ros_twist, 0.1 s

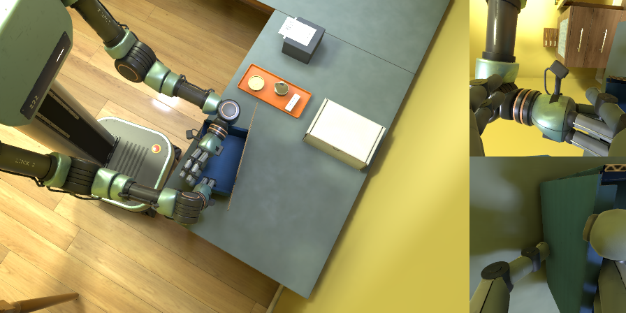R 553 -83 24, 3 39 -92, -7 92 38, 5, tips 0 -5 144, 12 16 145, -12 17 145. L 504 -84 148, -17 -98 -8, 1 8 -100, 97, tips 0 54 146, 12 -60 147, -12 -60 147. Base. Camera 713 -256 1198, -10 26 -96, 94 34 -1

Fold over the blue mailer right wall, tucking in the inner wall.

right_twist: {linear: {x: 0.000, y: 0.000, z: 0.000}, angular: {x: 0.00, y: 0.00, z: 0.00}}
right_gripper: {position: 0.000}
right_thumb: {thumb_x: 0.000, thumb_y: 0.000, thumb_z: 0.000}
right_index: {index_x: 0.000, index_y: 0.000, index_z: 0.000}
right_middle: {middle_x: 0.000, middle_y: 0.000, middle_z: 0.000}
left_twist: {linear: {x: 0.000, y: 0.007, z: -0.030}, angular: {x: 0.00, y: 0.00, z: 0.00}}
left_gripper: {position: 0.119}
left_thumb: {thumb_x: 0.000, thumb_y: 0.013, thumb_z: -0.003}
left_index: {index_x: 0.000, index_y: 0.000, index_z: 0.000}
left_middle: {middle_x: 0.000, middle_y: 0.000, middle_z: 0.000}
cmd_vel: {linear: {x: 0.000, y: 0.000}, angular: {z: 0.00}}
